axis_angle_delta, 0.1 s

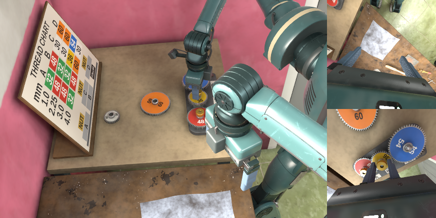R 252 -393 75, 0 0 -100, -71 -70 1, 32. L 416 12 349, 0 0 -100, 0 100 0, 110. Base. Camera 665 317 979, -24 -59 -77, -89 45 -7

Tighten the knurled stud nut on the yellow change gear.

right position: 0.0 0.0 0.0; rotation: 0.00 0.00 1.00 26.9
left position: 0.0 0.0 0.0
